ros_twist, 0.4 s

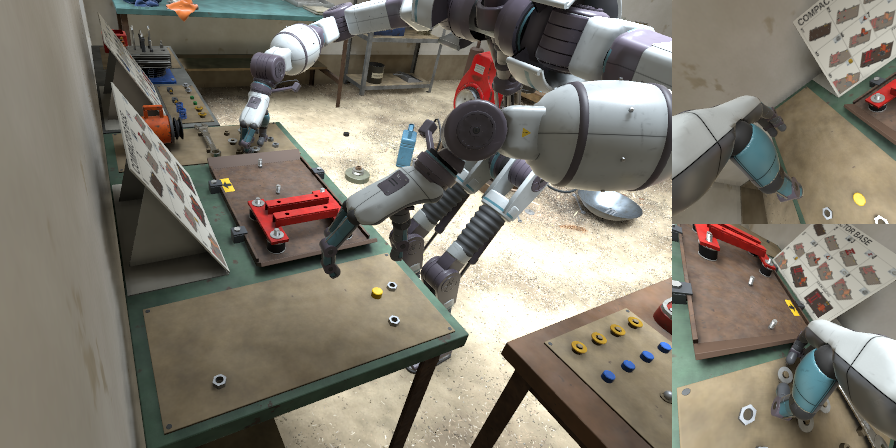R 599 -323 8, 0 -1 -100, 73 68 -1, 22, tips 24 28 134, 25 88 136, 9 54 92. L 650 418 175, 0 0 -100, -100 9 0, 97, tips 22 0 153, 33 -117 155, 9 -116 155. Base. Camera 979 856 608, -42 -70 -57, -89 44 12

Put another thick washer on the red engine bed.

right_twist: {linear: {x: 0.000, y: 0.000, z: -0.002}, angular: {x: 0.00, y: 0.00, z: 0.00}}
right_gripper: {position: 0.016}
right_thumb: {thumb_x: 0.003, thumb_y: 0.010, thumb_z: 0.000}
right_index: {index_x: 0.003, index_y: -0.015, index_z: 0.000}
right_middle: {middle_x: 0.000, middle_y: 0.000, middle_z: 0.000}
left_twist: {linear: {x: 0.000, y: 0.000, z: 0.000}, angular: {x: 0.00, y: 0.00, z: 0.00}}
left_gripper: {position: 0.097}
left_thumb: {thumb_x: 0.000, thumb_y: 0.000, thumb_z: 0.000}
left_index: {index_x: 0.000, index_y: 0.000, index_z: 0.000}
left_middle: {middle_x: 0.000, middle_y: 0.000, middle_z: 0.000}
cmd_vel: {linear: {x: 0.000, y: 0.000}, angular: {z: 0.000}}
